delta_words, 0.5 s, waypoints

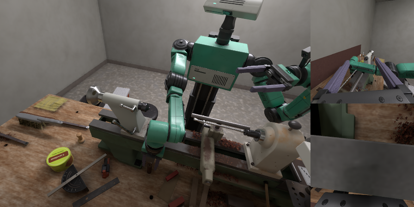R 16 597 299, -6 100 0, 96 6 -27, 40. L 308 214 399, -99 7 -12, -13 -17 98, 80. Camera 660, 4 64 77, 100 -7 0

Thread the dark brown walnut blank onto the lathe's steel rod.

R left 1 down 12 near 1 tipaway 0 close 10 L right 0 tipaway 0
